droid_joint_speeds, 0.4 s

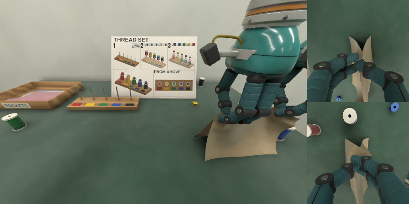R joints 74 78 -68 118 90 -80 -133, 398 -276 125, 1 1 -100, -99 -17 -1, 0, tips 0 -5 145, 12 -4 145, -12 4 148. L joints 107 12 -88 82 -81 75 94, 372 -139 124, -1 -2 -100, 100 7 -1, 0, tips 0 4 142, 12 -6 145, -12 -7 145. Torso joints 482. Base. Head 3 32. Camera 198 5 259, 85 5 -53, 5 -100 0

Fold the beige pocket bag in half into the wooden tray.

[0.12, 0.01, 0.07, 0.01, 0.11, -0.14, 0.10, 1.00, 0.000, 0.000, 0.000, 0.000, 0.000, 0.000, 0.000, 0.000, 0.000, 0.08, 0.09, 0.08, 0.03, 0.08, 0.09, -0.02, 1.00, 0.000, 0.000, 0.000, 0.000, 0.000, 0.000, 0.000, 0.000, 0.000, 0.000, 0.000, 0.000, 0.000, 0.00, 0.00]
